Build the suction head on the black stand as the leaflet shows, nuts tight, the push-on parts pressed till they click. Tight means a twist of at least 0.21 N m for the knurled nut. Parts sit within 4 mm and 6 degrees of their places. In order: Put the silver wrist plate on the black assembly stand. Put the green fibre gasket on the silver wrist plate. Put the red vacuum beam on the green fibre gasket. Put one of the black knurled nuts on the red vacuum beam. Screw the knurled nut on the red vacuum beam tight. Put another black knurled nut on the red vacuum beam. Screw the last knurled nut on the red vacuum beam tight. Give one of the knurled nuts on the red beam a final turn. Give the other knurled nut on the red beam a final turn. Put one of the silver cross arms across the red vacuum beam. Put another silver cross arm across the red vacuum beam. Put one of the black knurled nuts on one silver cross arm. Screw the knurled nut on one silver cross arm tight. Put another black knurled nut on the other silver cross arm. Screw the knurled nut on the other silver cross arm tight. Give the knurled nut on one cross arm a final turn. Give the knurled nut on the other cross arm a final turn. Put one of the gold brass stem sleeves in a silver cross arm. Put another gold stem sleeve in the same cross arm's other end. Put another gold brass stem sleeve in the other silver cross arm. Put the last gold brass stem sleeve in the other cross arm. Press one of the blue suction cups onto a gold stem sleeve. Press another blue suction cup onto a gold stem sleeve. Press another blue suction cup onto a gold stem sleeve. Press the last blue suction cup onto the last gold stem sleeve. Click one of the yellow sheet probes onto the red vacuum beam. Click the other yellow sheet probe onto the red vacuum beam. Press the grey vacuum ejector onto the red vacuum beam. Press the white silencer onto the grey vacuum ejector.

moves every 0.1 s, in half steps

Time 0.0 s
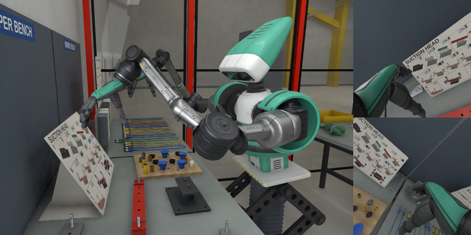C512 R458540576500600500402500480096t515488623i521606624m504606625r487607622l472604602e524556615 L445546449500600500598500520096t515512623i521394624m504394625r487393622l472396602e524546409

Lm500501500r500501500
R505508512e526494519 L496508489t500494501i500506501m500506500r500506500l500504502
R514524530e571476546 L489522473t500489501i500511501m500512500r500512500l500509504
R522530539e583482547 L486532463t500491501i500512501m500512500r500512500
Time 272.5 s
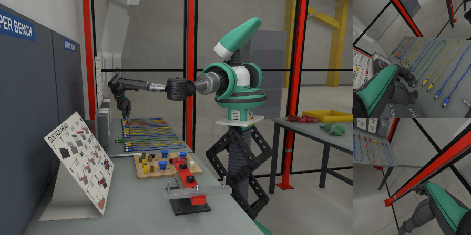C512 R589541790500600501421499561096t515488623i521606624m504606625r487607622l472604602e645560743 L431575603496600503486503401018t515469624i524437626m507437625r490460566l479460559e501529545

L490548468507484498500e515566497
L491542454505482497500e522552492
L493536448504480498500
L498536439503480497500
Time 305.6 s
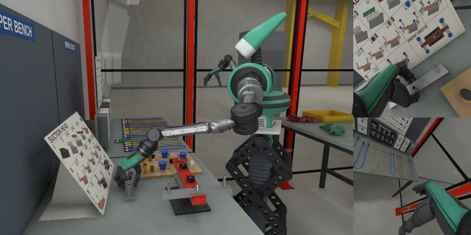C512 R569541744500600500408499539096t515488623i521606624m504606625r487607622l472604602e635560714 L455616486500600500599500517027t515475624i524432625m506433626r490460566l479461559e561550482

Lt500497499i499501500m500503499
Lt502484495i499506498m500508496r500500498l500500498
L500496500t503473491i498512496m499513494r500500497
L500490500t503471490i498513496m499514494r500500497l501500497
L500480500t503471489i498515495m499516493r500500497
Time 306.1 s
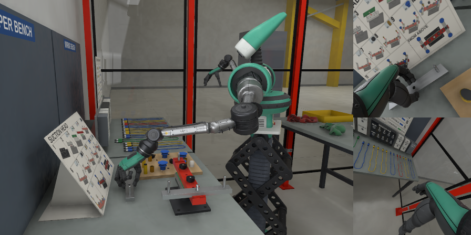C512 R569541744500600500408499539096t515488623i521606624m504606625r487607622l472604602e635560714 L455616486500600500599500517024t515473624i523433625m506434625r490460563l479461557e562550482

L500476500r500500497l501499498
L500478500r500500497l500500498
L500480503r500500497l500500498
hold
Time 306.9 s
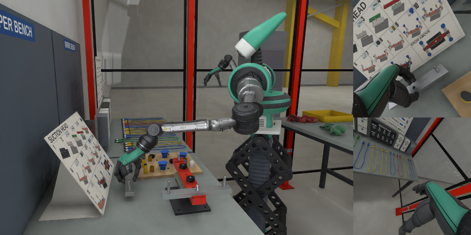C512 R569541744500600501408499539096t515488623i521606624m504606625r487607622l472604602e635560714 L455611486500600500599500517024t515473624i524433625m506434625r490459557l478459552e562549482

Lt501476492i498512496l500499499
L500492500t501477492m499513495r500498499
L500472500i499512497
L503450503t502477493
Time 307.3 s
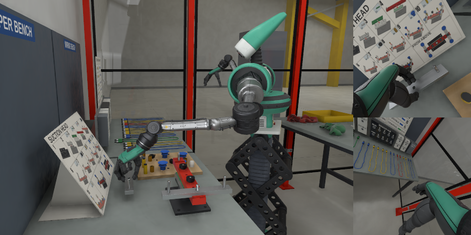C512 R569541744500600500408499539096t515488623i521606624m504606625r487607622l472604602e635560714 L455609486500600500598500517024t515473624i523434625m506434626r490457556l478458551e562549482

L512436505500510500500
L523434506500520500500
L531444507500530500500
L534456509500536500500t501478493i499510497m500512495
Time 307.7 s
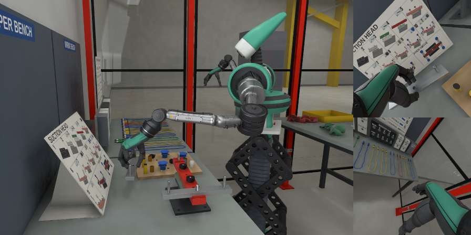C512 R569541744500600500408499539096t515488623i521606624m504606625r487607622l472604602e635560714 L459597487500600500600500505025t515473624i524434625m506434626r490457556l478458551e567551481

L535464511500540500500e525504498
L537468512498540499500
L538470513501540498500
L540472512501540498500t502478493
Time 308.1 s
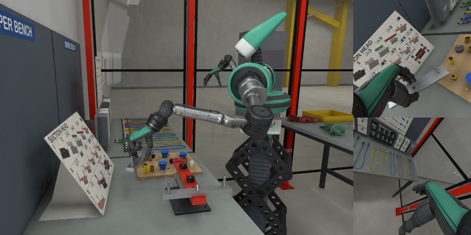C512 R569541744500600500408499539096t515488623i521606624m504606625r487607622l472604602e635560714 L467589490500600500596500473025t515473624i524434625m507434626r490457556l478458551e572552481

L540472512500542500500
L541472513500542500500
L541472513501540498500
L541474513501540498500
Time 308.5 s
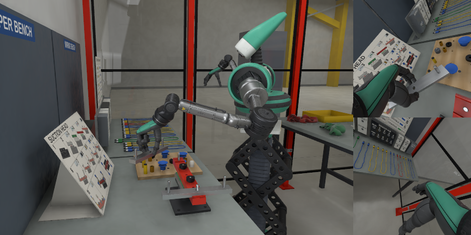C512 R569541744500600500408499539096t515488623i521606624m504606625r487607622l472604602e635560714 L476584492499600500585500447025t515473624i524434625m507434626r490457556l478458551e576554481

L541476513501540498500
L544476513501540498500
L544476513498540499500e505494497
L544480513498540499500e505494497
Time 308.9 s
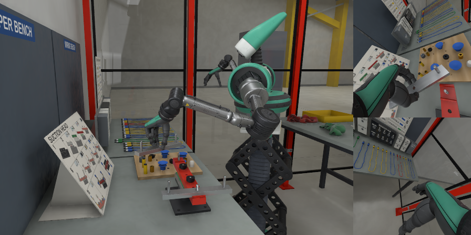C512 R569541744500600501408499539096t515488623i521606624m504606625r487607622l472604602e635560714 L485579494499600499566500425025t515473624i524434625m507434626r490457556l478458551e577554481

L545482514501542498500e504496498
L545484514501542498500
L545488514501540498500
L547496515501540498500
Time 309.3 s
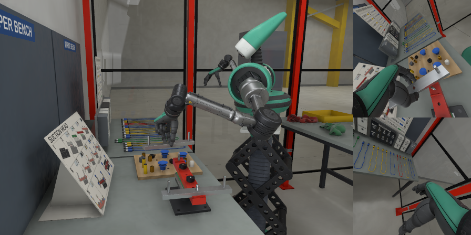C512 R569541744500600501408499539096t515488623i521606624m504606625r487607622l472604602e635560714 L494577497499600500541500409025t515473624i524434625m507434626r490457556l478458551e579554481

L545504514501540498500
L540514512500538497500
L528528510500526497500
L518534507500514500500
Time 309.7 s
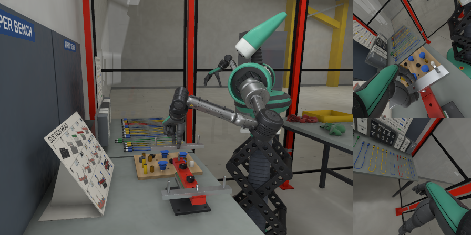C512 R569541744500600500408499539096t515488623i521606624m504606625r487607622l472604602e635560714 L501580499500600500521500402025t515473624i524434625m507434626r490457556l478458551e581556482

L509522502
L503506500
hold
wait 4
L502500501498500499500
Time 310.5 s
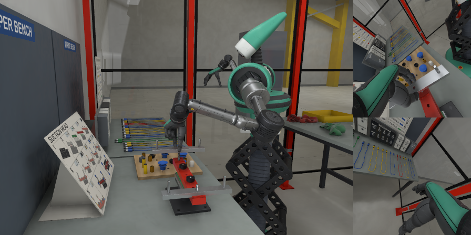C512 R569541744500600500408499539096t515488623i521606624m504606625r487607622l472604602e635560714 L502583499500600500518500402025t515473624i524434625m507434626r490457556l478458551e582557482

L502504501497498495500
L500506500495498493500
L500504500t503478493
L500502500
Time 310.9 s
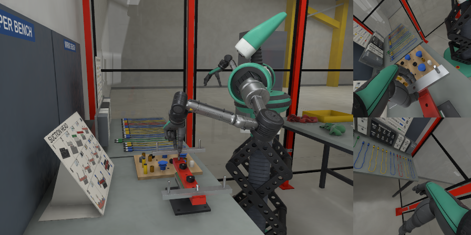C512 R569541744500600500408499539096t515488623i521606624m504606625r487607622l472604602e635560714 L502584499503600497519497402025t515473624i524434625m507434626r490457556l478458551e581556482

L500502500
L500502500e504496498
L502502501e505494497
L502504501
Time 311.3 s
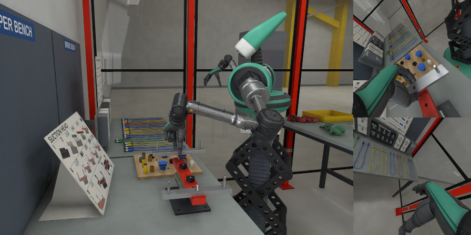C512 R569541744500600501408499539096t515488623i521606624m504606625r487607622l472604602e635560714 L502585499503600497519497402025t515473624i524434625m507434626r490457556l478458551e582555482

L500508500
L500508500
L500508500
L500510500
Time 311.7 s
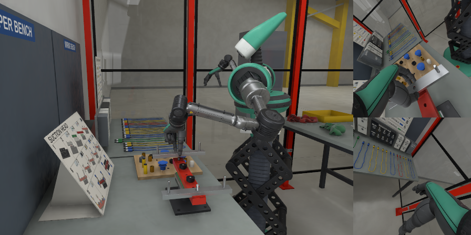C512 R569541744500600500408499539096t515488623i521606624m504606625r487607622l472604602e635560714 L502587499503600497519497402025t515473624i524434625m507434625r490457556l478458551e582556482

L500510500
L502510501
L502508501
L500508500
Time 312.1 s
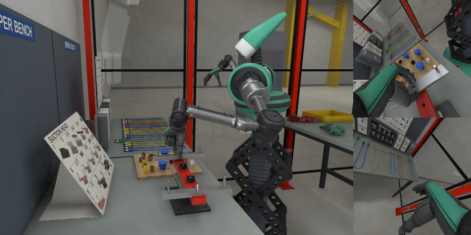C512 R569541744500600501408499539096t515488623i521606624m504606625r487607622l472604602e635560714 L503590499503600497519497402025t515474624i524434625m507434625r490457556l478458551e583556482

L500510500
L500508500
L502504501
L502502501
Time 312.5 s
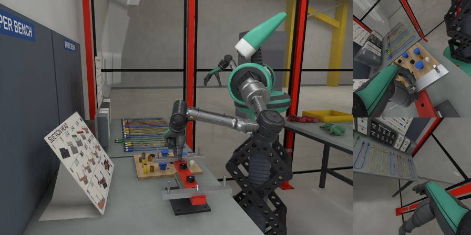C512 R569541744500600500408499539096t515488623i521606624m504606625r487607622l472604602e635560714 L502592499503600497519497402025t515474624i524434625m507434625r490457556l478458551e583557482

L500504500
L500498500
Lt502476492i499510497
hold
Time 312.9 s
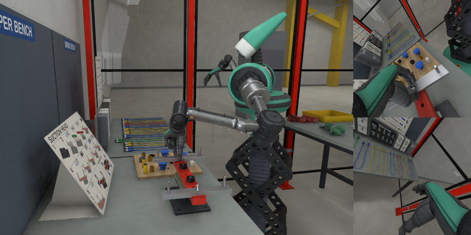C512 R569541744500600500408499539096t515488623i521606624m504606625r487607622l472604602e635560714 L503592499503600497519497402025t515474624i524434625m507434625r490457556l478458551e583557482

hold
hold
hold
Lt502477493m499511496
L500500500t501489498i499505499m499505499
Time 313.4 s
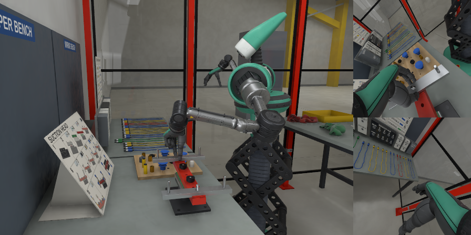C512 R569541744500600500408499539096t515488623i521606624m504606625r487607622l472604602e635560714 L503592499503600497519497402025t515474624i524434625m507434625r490457556l478458551e583557482

Lt500501500i500499500m501500500
Lm500499500
Lt500501500i500498500m500498500
Lt500501500i500498500m500497500
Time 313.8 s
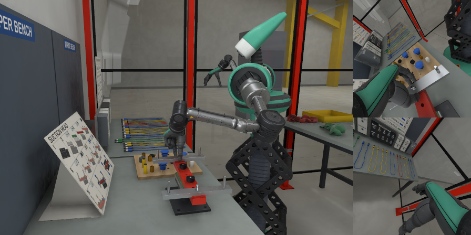C512 R569541744500600500408499539096t515488623i521606624m504606625r487607622l472604602e635560714 L503592499503600497519497402029t515477625i524433625m507433625r490457556l478458551e583557482

Lt500502499i500497500m500496500
Lt500504499i500496500m500493500r500501502l500500502
Lt500502500m500493500r500502506l500501503
Li500498500m500497500r500501504l501503504
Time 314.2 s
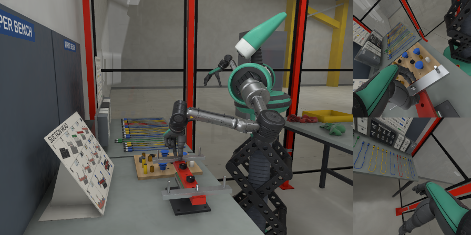C512 R569541744500600500408499539096t515488623i521606624m504606625r487607622l472604602e635560714 L503592499503600497519497402037t515480624i524428625m507426625r490458559l478459553e583557482

Lm500501500l501502505
Lr500500502l500500503
Ll500500503
Lr500500502
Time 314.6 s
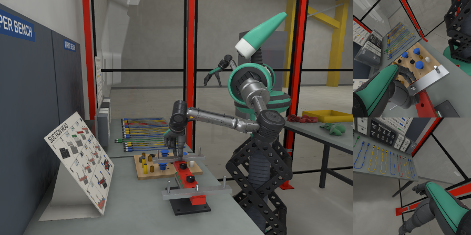C512 R569541744500600500408499539096t515488623i521606624m504606625r487607622l472604602e635560714 L503592499503600497519497402037t515480624i524428625m507427625r490459562l478461558e583557482

Lr500500502
Lr500500502l501500501
L500486500500498500500r500500502
L500468503
L498456509500488500500r500501501
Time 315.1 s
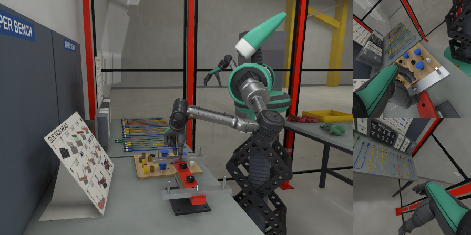C512 R569541744500600500408499539096t515488623i521606624m504606625r487607622l472604602e635560714 L502589499503600497520497402037t515480624i524428625m507427625r490459565l479461559e583556482

L496454515500476500500
L494458523500466500500r500501501
L492462532502464501500
L488466540502464501500
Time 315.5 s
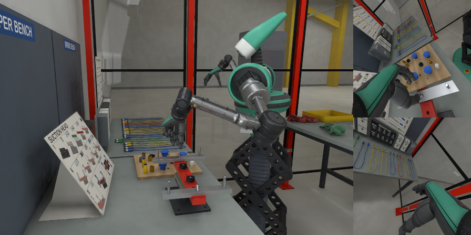C512 R569541744500600500408499539096t515488623i521606624m504606625r487607622l472604602e635560714 L501580504503600498541497409037t515480624i524428625m507427625r490460566l479461559e584558483

L487472544500464500500
L486476545500462500500e507496498
L485480547500462500500
L486484548502464501500
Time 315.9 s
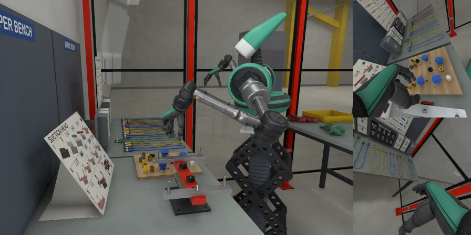C512 R569541744500600501408499539096t515488623i521606624m504606625r487607622l472604602e635560714 L499575512503600499561497421037t515480624i524428625m507427625r490460566l479461559e585557483

L486486548502464501500
L486488548502464501500
L485488547500464500500
L487492544500470500500
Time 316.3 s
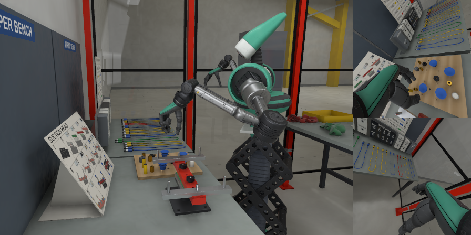C512 R569541744500600501408499539096t515488623i521606624m504606625r487607622l472604602e635560714 L496572523503600500580497440037t515480624i524428625m507427625r490460566l479461559e584557482

L488494540500480500500
L491496526500490500500
hold
hold
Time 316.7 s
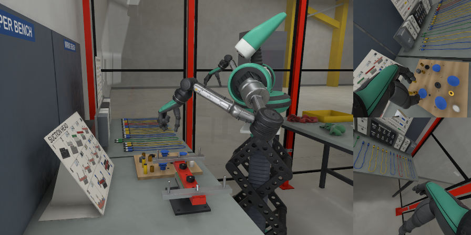C512 R569541744500600500408499539096t515488623i521606624m504606625r487607622l472604602e635560714 L494571530503600500587497450037t515480624i524428625m507427625r490460566l479461559e581555481

hold
Lt500501501i499497501m499501500
Lt500509501i498489502m499511494
Lt500520501i496477501m499524477
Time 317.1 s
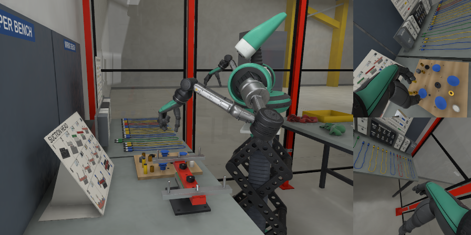C512 R569541744500600500408499539096t515488623i521606624m504606625r487607622l472604602e635560714 L494571529503600500587497450040t515482625i523423627m506431623r490460566l479461559e581555481

Lt500527499i493474498m500526459
Lt500523497i497481497m498513463
Li497488497m500504478
Li497496498m501501490
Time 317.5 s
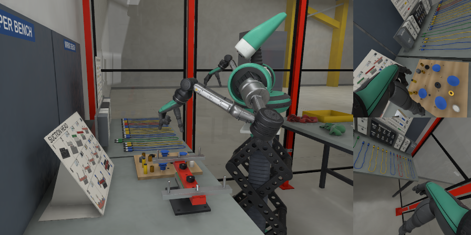C512 R569541744500600500408499539096t515488623i521606624m504606625r487607622l472604602e635560714 L494571529503600500587497450070t515510623i519396625m505455579r490460566l479461559e581555481

hold
Lm501501497
Li499499500
hold
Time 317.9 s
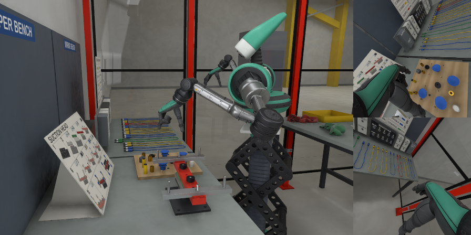C512 R569541744500600500408499539096t515488623i521606624m504606625r487607622l472604602e635560714 L494571529503600500587497450072t515512623i516394623m506457575r490460566l479461559e581555481

hold
B496503504
B489508511
L503500497 B480515521
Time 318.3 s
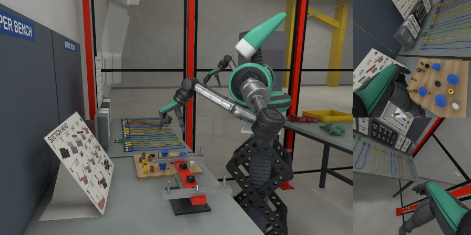C512 R567542743500600500407500537096t515488623i521606624m504606625r487607622l472604602e634560712 L495571527504600500587497451072t515512623i515394624m506457574r490460566l479461559e584555479

B472521529
B465525534
B462527537
B462527538
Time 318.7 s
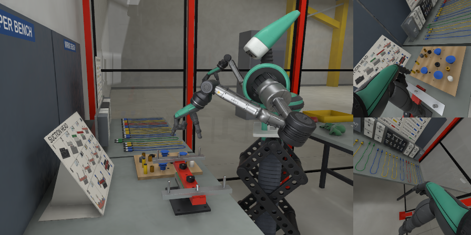C512 R564541725500600500405500530096t515488623i521606624m504606625r487607622l472604602e632560700 L509572504504600500591497459072t515512623i515394624m506457574r490460566l479461559e604555463

B465525535
B471521530
L499498504500500500500 B478516523
B487509513
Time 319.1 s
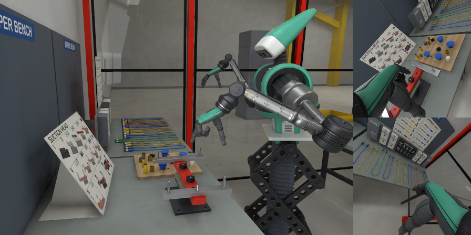C512 R561540704499600501402499520096t515488623i521606624m504606625r487607622l472604602e631560688 L530571479503600501595498468072t515512623i515394624m506457574r490460566l479461559e624555450

hold
hold
hold
L497500500
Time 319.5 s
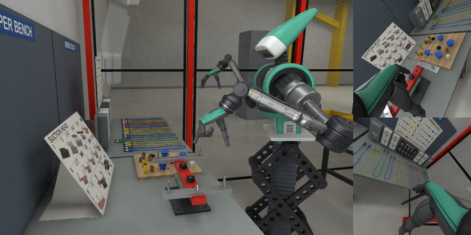C512 R560541704500600500402500519096t515488623i521606624m504606625r487607622l472604602e631560687 L531571479503600501595497469072t515512623i515394624m506457574r490460566l479461559e626555449

hold
hold
hold
hold
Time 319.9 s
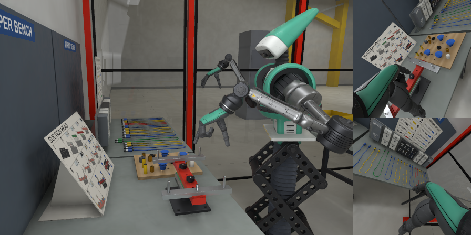C512 R561541703499600500402499519096t515488623i521606624m504606625r487607622l472604602e632560687 L531571478503600501595497469072t515512623i515394624m506457574r490460566l479461559e626555449

hold
hold
hold
hold
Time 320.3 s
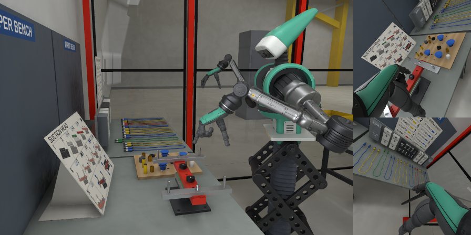C512 R561541704500600500402499519096t515488623i521606624m504606625r487607622l472604602e631560687 L531571478503600501595497469072t515512623i515394624m506457574r490460566l479461559e626555449

hold
hold
hold
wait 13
L491492514t500492502i500502501
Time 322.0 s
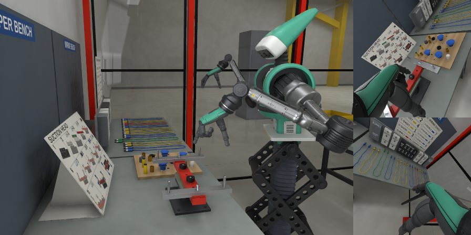C512 R561541704500600500402499519096t515488623i521606624m504606625r487607622l472604602e631560687 L531571478503600501595497469072t515512623i515394624m506457574r490460566l479461559e626555449

L483486530t500487502i500507502
L471488554t500484501i500511501
L460498571t500488500i500512501
L455506580499500502500t500490500i500511500
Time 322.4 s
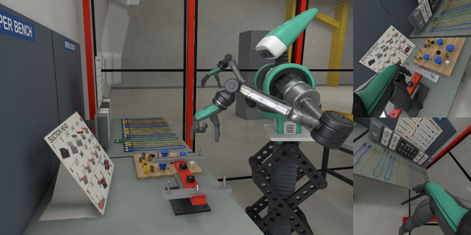C512 R561541704499600500402499519096t515488623i521606624m504606625r487607622l472604602e631560687 L525570488504600501595497469049t515495625i515406625m506457574r490460566l479461559e617549445

L453514583t500489500i500512500
L454518584500500503500t500488500i500511500
L454522584t500496500i500511500
L456526583t500498500i500505500
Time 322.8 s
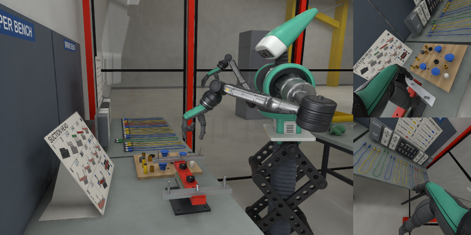C512 R561541704500600500402499519096t515488623i521606624m504606625r487607622l472604602e631560687 L516573506503600500595497469030t515483625i515421626m506457574r490460566l479461559e601535443

L454530581502500504500t500499500i500505500
L455534580t500497500e408402530
L457538578500498503500t500498499i500504499e404416545
L458544577t501490498i501511498m500500498r500499498l500500498
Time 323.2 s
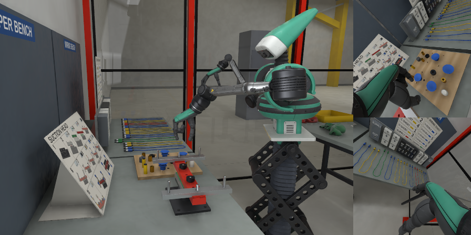C512 R561541704500600501402499519096t515488623i521606624m504606625r487607622l472604602e631560687 L507581522502600500595498469025t515482624i516426625m506457574r490460566l479461559e581515449

L459548575502500504500t500499500i499500500m500499500r499500500l500500501e407446569
L461556569m500500501l500500501e414456577
L465564565m500500501r500500501e419466583
L472572552i500498500e430482579
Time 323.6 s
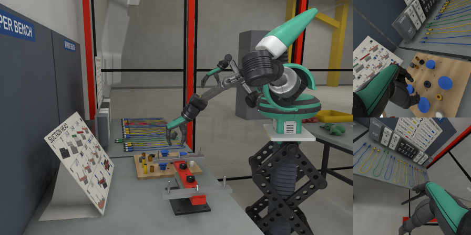C512 R561541704500600500402499519096t515488623i521606624m504606625r487607622l472604602e631560687 L500591536501600500595499469023t515480624i515427625m506456574r490460566l479461560e562504466

L478572539e444502565
L487562523
L494546511
L499524502
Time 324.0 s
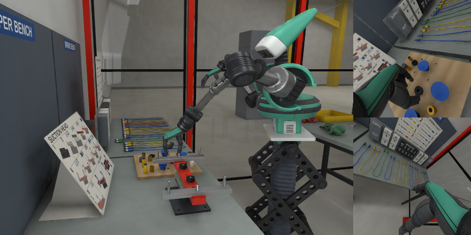C512 R561541704500600500402500519096t515488623i521606624m504606625r487607622l472604602e631560687 L496604543501600500595499469024t515480624i515426625m506456574r490460566l479461560e554507476

L500508500
hold
hold
hold
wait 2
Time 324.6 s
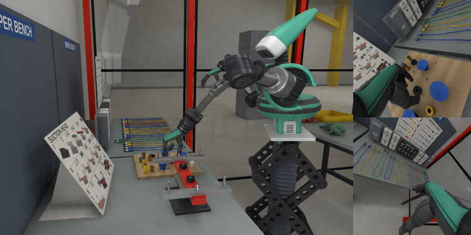C512 R561541704500600500402499519096t515488623i521606624m504606625r487607622l472604602e631560687 L496607543501600500595500469024t515480624i515426625m506456574r490460566l479461560e553508476

L501512496499500502500
L501526493
L501532493
L498528496
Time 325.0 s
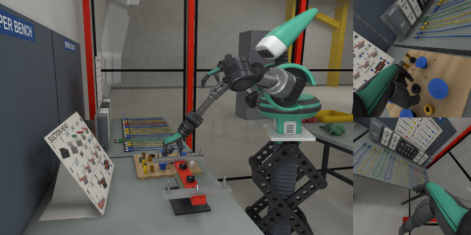C512 R561541704500600500402499519096t515488623i521606624m504606625r487607622l472604602e631560687 L496611542500600500595500469024t515480624i515426625m506456574r490460566l479461560e553510476

L500518497
hold
hold
hold
Lt500494500i500505500
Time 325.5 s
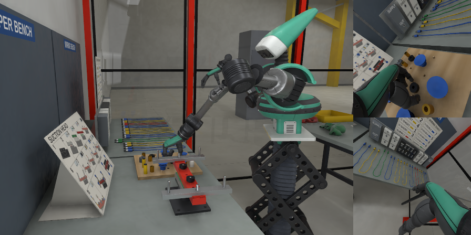C512 R561541704500600500402499519096t515488623i521606624m504606625r487607622l472604602e631560687 L496613542500600500595500469024t515480624i515426625m506456574r490460566l479461560e552512476

L500500500502500501500t500488500i500511500
Lt500495500i500506500
Lt500495499i500505499m500500499r500500499l500500499
Lt500491498i501508498m500500497r500500497l500500497
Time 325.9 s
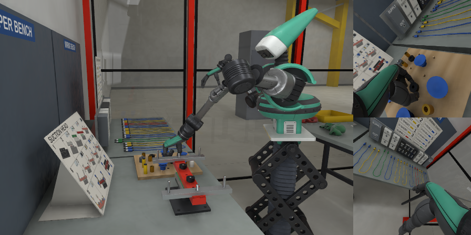C512 R561541704500600500402499519096t515488623i521606624m504606625r487607622l472604602e631560687 L496613542499600500595501469013t515473624i515433625m506457574r490460566l479461560e552512476

Lt501489498i501509498l501500497
L502494501t501490498m500500497r500500497
L502476501i501509498m500500497r500500497l501499498
L501452498i501510498m500500497r500500497l500500498
